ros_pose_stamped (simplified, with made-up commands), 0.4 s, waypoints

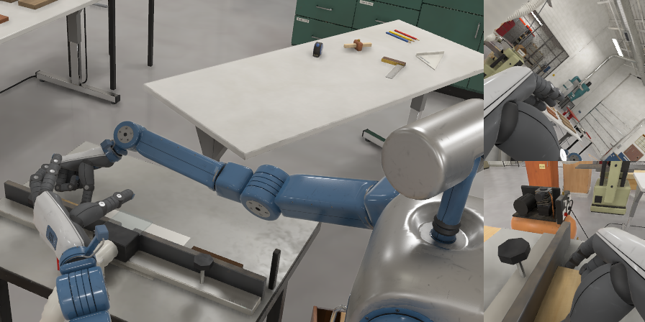R 1042 -330 931, 5 58 -81, 100 -7 1, 76, tips 21 0 176, 21 130 178, 9 64 88, -15 61 80, -31 60 72. L 744 -9 1298, 5 -100 4, -97 -6 -22, 136, tips 21 15 175, 30 -148 177, 6 -149 178, -18 -150 173, -40 -147 146. Camera 117 974 2075, 26 -81 -52, -93 -35 9
right_pose: {position: {x: 1.0423, y: -0.3300, z: 0.9315}, orientation: {x: -0.694, y: -0.651, z: -0.228, w: 0.204}}
right_gripper: {position: 0.0758}
right_thumb: {thumb_x: 0.0206, thumb_y: 0.0001, thumb_z: 0.1764}
right_index: {index_x: 0.0209, index_y: 0.1302, index_z: 0.1780}
right_middle: {middle_x: 0.0092, middle_y: 0.0641, middle_z: 0.0885}
right_ring: {ring_x: -0.0146, ring_y: 0.0607, ring_z: 0.0796}
right_little: {little_x: -0.0313, little_y: 0.0597, little_z: 0.0719}
left_pose: {position: {x: 0.7439, y: -0.0095, z: 1.2985}, orientation: {x: 0.447, y: -0.528, z: 0.574, w: 0.438}}
left_gripper: {position: 0.1363}
left_thumb: {thumb_x: 0.0213, thumb_y: 0.0154, thumb_z: 0.1753}
left_index: {index_x: 0.0299, index_y: -0.1484, index_z: 0.1770}
left_middle: {middle_x: 0.0056, middle_y: -0.1490, middle_z: 0.1779}
left_ring: {ring_x: -0.0178, ring_y: -0.1499, ring_z: 0.1726}
left_little: {little_x: -0.0399, little_y: -0.1470, little_z: 0.1459}

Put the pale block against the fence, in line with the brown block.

right_pose: {position: {x: 1.0424, y: -0.3291, z: 0.9313}, orientation: {x: -0.691, y: -0.656, z: -0.226, w: 0.205}}
right_gripper: {position: 0.0836}
right_thumb: {thumb_x: 0.0208, thumb_y: -0.0057, thumb_z: 0.1764}
right_index: {index_x: 0.0209, index_y: 0.1377, index_z: 0.1775}
right_middle: {middle_x: 0.0092, middle_y: 0.0636, middle_z: 0.0925}
right_ring: {ring_x: -0.0146, ring_y: 0.0597, ring_z: 0.0831}
right_little: {little_x: -0.0313, little_y: 0.0592, little_z: 0.0734}
left_pose: {position: {x: 0.7439, y: -0.0093, z: 1.2987}, orientation: {x: 0.446, y: -0.528, z: 0.574, w: 0.438}}
